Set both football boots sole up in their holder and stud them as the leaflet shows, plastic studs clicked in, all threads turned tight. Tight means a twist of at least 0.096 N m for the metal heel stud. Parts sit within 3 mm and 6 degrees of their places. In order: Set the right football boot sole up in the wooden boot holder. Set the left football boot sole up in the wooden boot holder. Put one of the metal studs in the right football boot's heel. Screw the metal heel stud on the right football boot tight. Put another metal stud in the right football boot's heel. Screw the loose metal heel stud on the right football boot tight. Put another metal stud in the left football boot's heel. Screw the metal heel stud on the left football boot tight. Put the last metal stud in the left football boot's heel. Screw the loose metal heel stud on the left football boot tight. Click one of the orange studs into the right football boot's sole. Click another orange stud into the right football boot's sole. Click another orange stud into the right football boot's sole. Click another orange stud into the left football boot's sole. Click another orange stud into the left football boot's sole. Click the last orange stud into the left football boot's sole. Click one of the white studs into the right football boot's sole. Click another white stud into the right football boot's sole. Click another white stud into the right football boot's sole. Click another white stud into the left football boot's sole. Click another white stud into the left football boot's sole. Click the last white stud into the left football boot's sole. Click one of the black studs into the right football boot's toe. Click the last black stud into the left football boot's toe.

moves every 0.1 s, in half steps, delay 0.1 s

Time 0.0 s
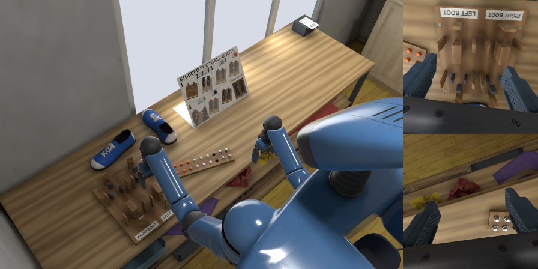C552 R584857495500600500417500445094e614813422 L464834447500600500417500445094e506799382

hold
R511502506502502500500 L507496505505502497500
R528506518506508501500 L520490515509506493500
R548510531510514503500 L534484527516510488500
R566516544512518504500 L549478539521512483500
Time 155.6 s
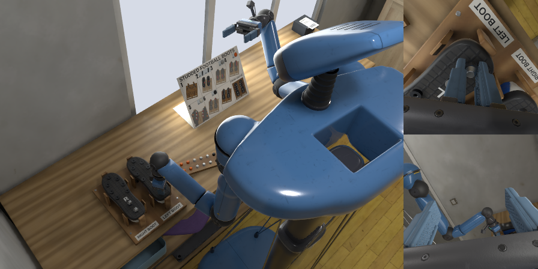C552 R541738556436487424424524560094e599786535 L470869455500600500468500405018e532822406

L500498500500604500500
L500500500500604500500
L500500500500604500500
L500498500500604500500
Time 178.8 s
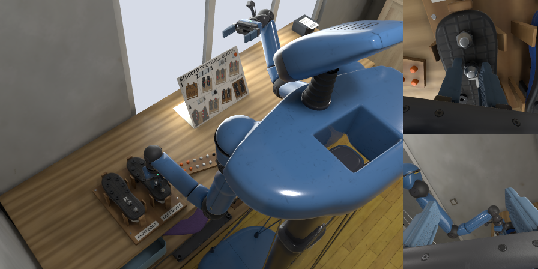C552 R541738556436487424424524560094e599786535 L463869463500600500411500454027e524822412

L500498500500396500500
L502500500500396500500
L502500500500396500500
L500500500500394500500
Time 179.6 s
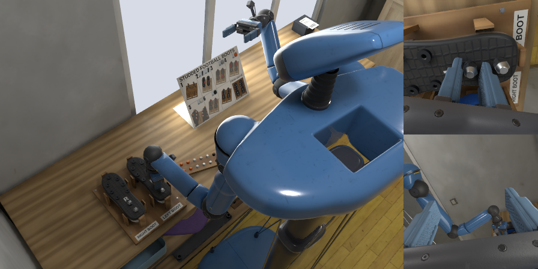C552 R541738556436487424424524560094e599786535 L463869462501600500549500413027e524822412

L500500500500396500500
L500500500500396502500
L500500500500396502500
L500500500500396500500
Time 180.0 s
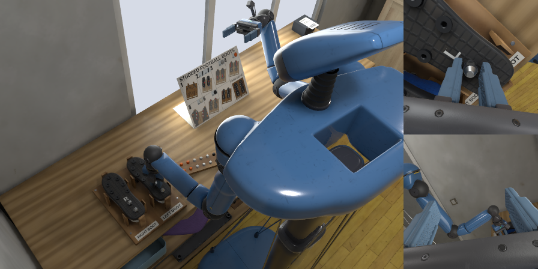C552 R541738556436487424424524560094e599786535 L463869463500600500597500475027e524822412

L500498500500402500500
L500498500500440500500
L500500500500480500500
hold
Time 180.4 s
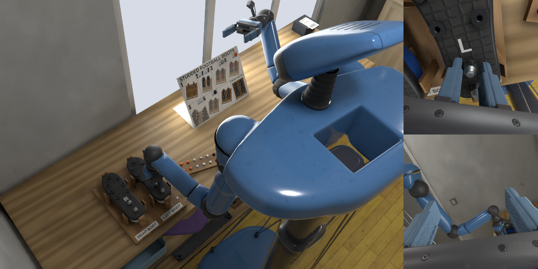C552 R541738556436487424424524560094e599786535 L463869463500600500595500531027e524822412

L500500500500500500486
hold
hold
hold
hold
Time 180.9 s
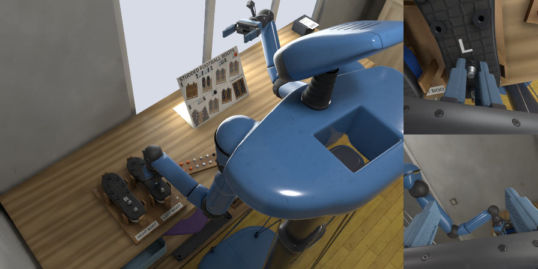C552 R541738556436487424424524560094e599786535 L463869463500600500595500532018e524822412

hold
L500498498500508500500
L500498498500546500500
L500498500500584500500
L502498500500600500500
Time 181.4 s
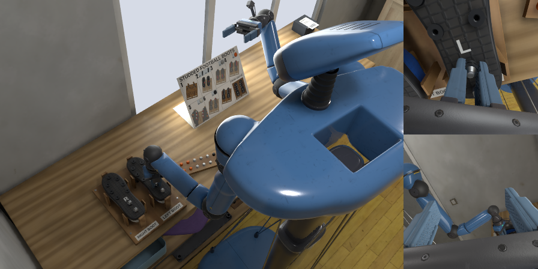C552 R541738556436487424424524560094e599786535 L463869463500600500599500516018e524822412

L502498500502604500500
L500498498502604500500
L500498498500604500500
L500498500500604500500
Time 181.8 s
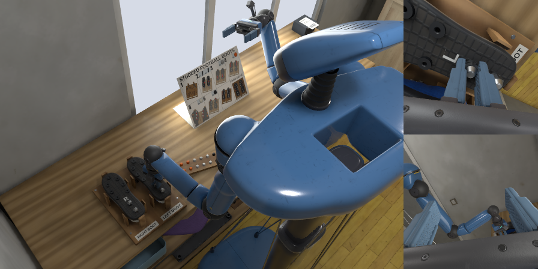C552 R541738556436487424424524560094e599786535 L463869463500600500581500442018e524822412

L500498500500606500500
L500498498500606500500
L500498498500604500500
L502498500500604500500
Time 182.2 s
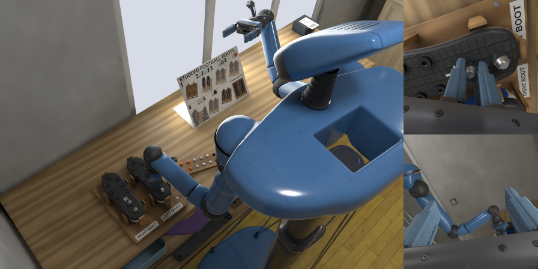C552 R541738556436487424424524560094e599786535 L463869463500600500514500401018e524822412

L502498500500604500500
L500498498500604500500
L500498498500606500500
L500498498500604500500
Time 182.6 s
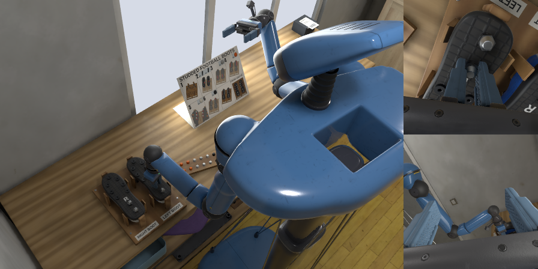C552 R541738556436487424424524560094e599786535 L463870463500600500439500421018e524822412

L500498500500604500500
L500498500500604500500
L500498500502604500500
L500498500502604500500
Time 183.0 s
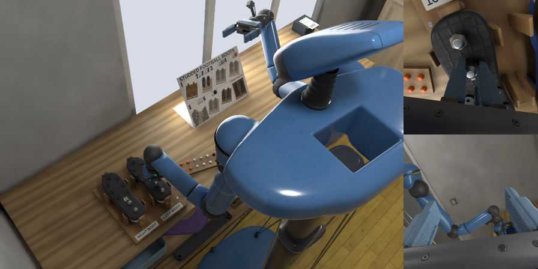C552 R541738556436487424424524560094e599786535 L463869463500600499401500490018e524822412

L500498500500606500500
L500498500500606502500
L502498500500604500500
L502498498500604500500
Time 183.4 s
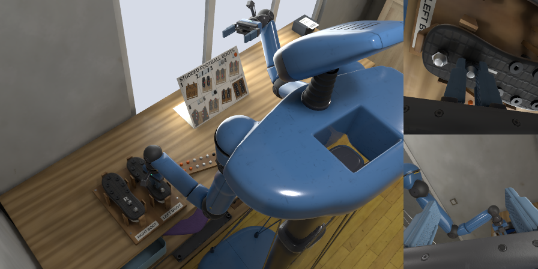C552 R541738556436487424424524560094e599786535 L463870463500600500424500565018e524822412

L500498498502604500500
L500498498500604500500
L500498500500598500500
L500498500500560500500
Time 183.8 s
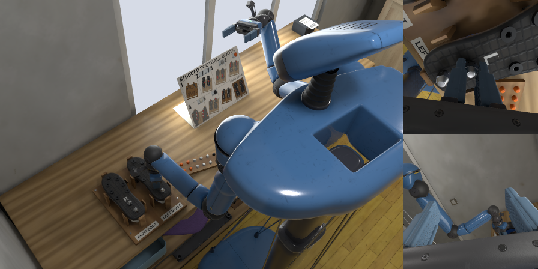C552 R541738556436487424424524560094e599786535 L463870463500600500493500600018e524822412

L500498500500520500500
hold
hold
hold
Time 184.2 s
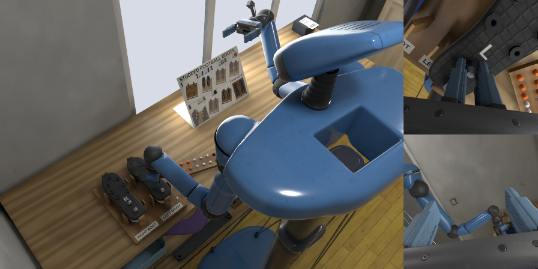C552 R541738556436487424424524560094e599786535 L463870463500600500521500598018e524822412

hold
hold
L502496498
hold
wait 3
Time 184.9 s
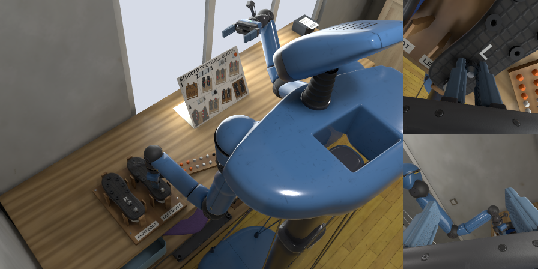C552 R540738557436487424424524560094e599786535 L463869463500600500521500598018e524822412

L500498498502500500510
L500498498500500500509
L502498500500500500500
L502498500
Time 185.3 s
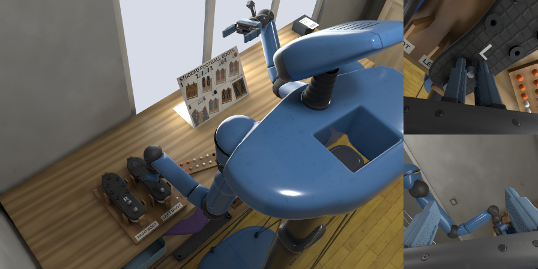C552 R541738556436487424424524560094e599786535 L463869463500600500521500598018e524822412

hold
hold
L500500500500476500500
L500500500500432500500
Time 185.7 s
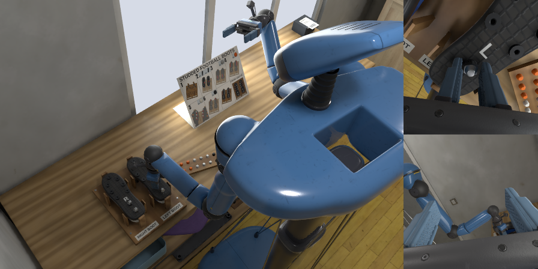C552 R541738556436487424424524560094e599786535 L463869463500600500518500598027e524822412

L500500500500404500500
L500498498500398500500
L500498498500396500500
L500500500500396500500
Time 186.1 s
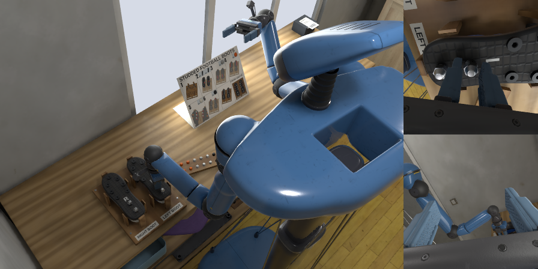C552 R541738556436487424424524560094e599786535 L463869462500600500449500586027e524822412

L500500500500396500500
L500498500500396500500
L500500500500396500500
L500500500500394500500
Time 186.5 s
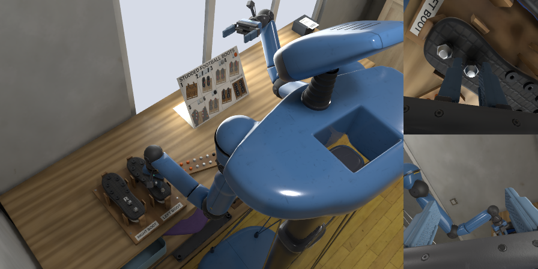C552 R541738556436487424424524560094e599786535 L463869463500600500403500523027e524822412

L500498500500396500500
L500498500500396500500
L500500500500396500500
L500500498500396500500
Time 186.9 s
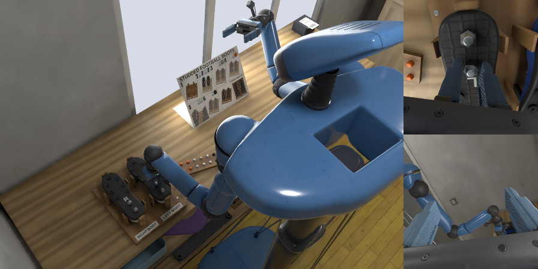C552 R541738556436487424424524560094e599786535 L463869463500600500416500446027e524822412

L500500498500394500500
L502500500500394500500
L502500500500396500500
L500498500500396500500
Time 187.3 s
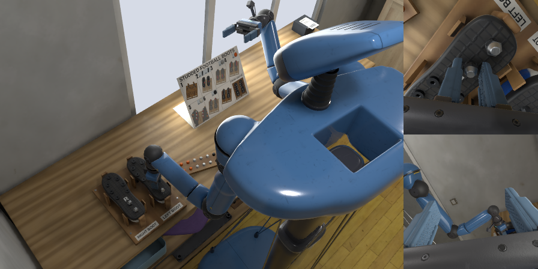C552 R541738556436487424424524560094e599786535 L463869463500600499481499402027e524822412

L500498500502396500500
L500500500502396500500
L500500498500396500500
L500500500500396500500
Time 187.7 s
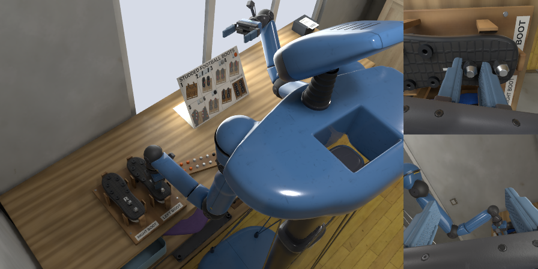C552 R541738556436487424424524560094e599786535 L463869463500600500557500418027e524822412

L500500500500396500500
L500500500500396500500
L500498500500394500500
L500498500500394500500
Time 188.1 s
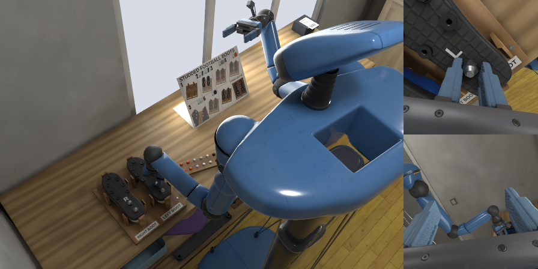C552 R541738556436487424424524560094e599786535 L463869463500600500599500485027e524822412

L500500500500420500500
L500500500500464500500
hold
hold
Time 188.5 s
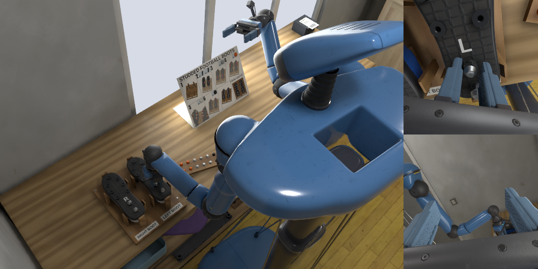C552 R541738556436487424424524560094e599786535 L463869463500600500595500531027e524822412

L500500498500500500486
hold
hold
hold
hold
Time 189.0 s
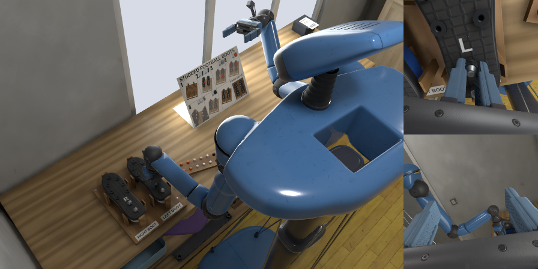C552 R541738556436487424424524560094e599786535 L463869462500600500595500531018e524822412

hold
L500498500500524500500
L500498500500566500500
L502498500500594500500
L502498500502602500500
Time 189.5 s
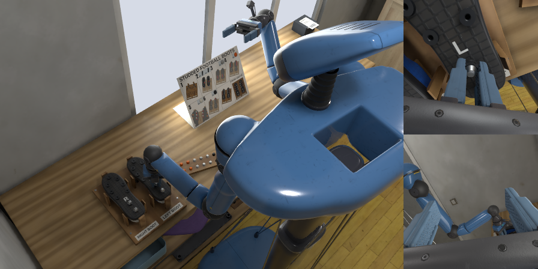C552 R541738556436487424424524560094e599786535 L463869463500600500600500498018e524822412

L500498500502604500500
L500498500500604500500
L500498500500604500500
L500498500500604500500
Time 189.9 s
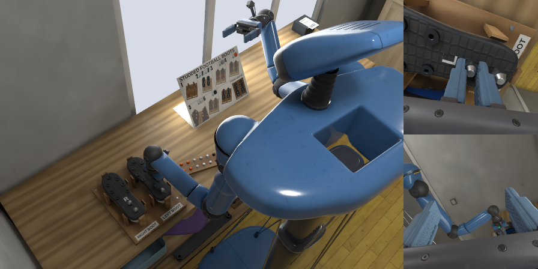C552 R541738556436487424424524560094e599786535 L463869463500600500569500427018e524822412

L500498498500604500500
L502498498500604500500
L502498498500604500500
L502498498500604500500
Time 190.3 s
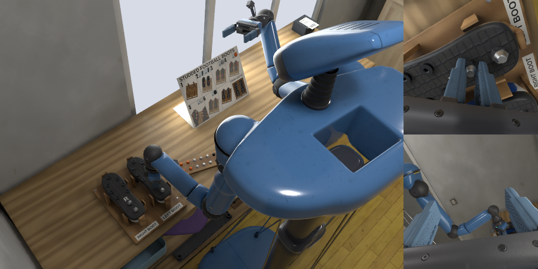C552 R541738556436487424424524560094e599786535 L463869463500600500496500400018e524822412

L502498498500604500500
L500498498500604500500
L500498498500604500500
L502498498500604500500
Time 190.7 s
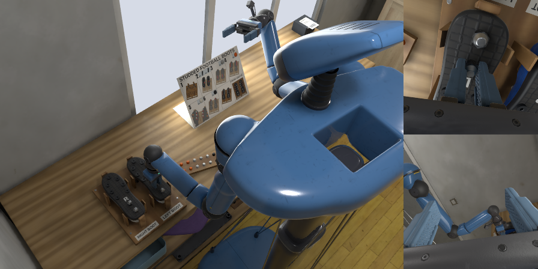C552 R541738556436487424424524560094e599786535 L463869463500600500425500434018e524822412

L502498498500604500500
L500498498500604500500
L500498498500602500500
L500498498500604500500
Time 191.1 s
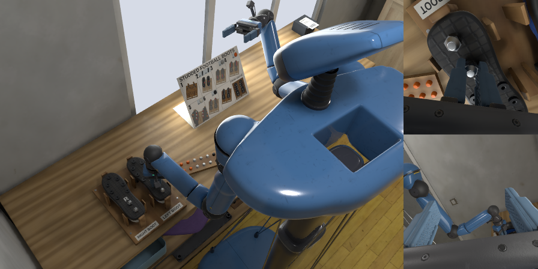C552 R541738556436487424424524560094e599786535 L463869463500600500400500507018e524822412

L500498498500604500500
L500498498500604500500
L502498498500604500500
L502498500500604500500
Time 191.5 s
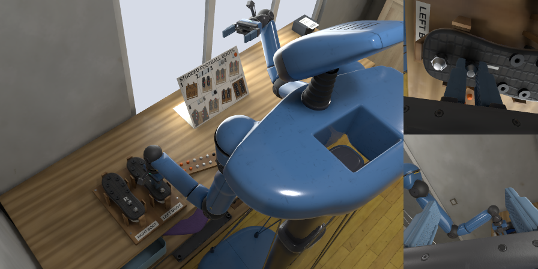C552 R541738556436487424424524560094e599786535 L463869463500600500436500577018e524822412

L502498500500604500500
L500498500500604500500
L500498500502582500500
L502498500502538500500
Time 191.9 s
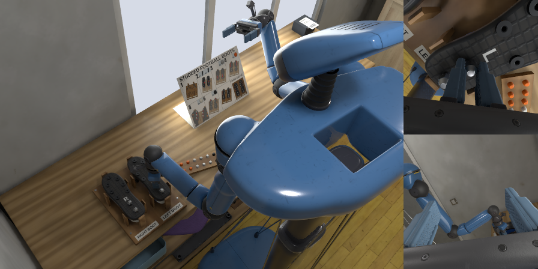C552 R541738556436487424424524560094e599786535 L463869462500600500507500600019e524822412

L500498500500510500500
hold
hold
L500500502500500500510
L500500502500500500506
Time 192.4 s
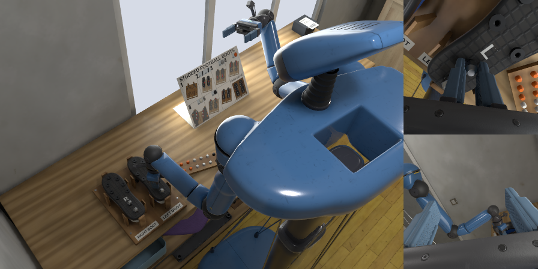C552 R541738556436487424424524560094e599786535 L463869462500600500516500599019e524822412

hold
hold
L500496498
L500488498
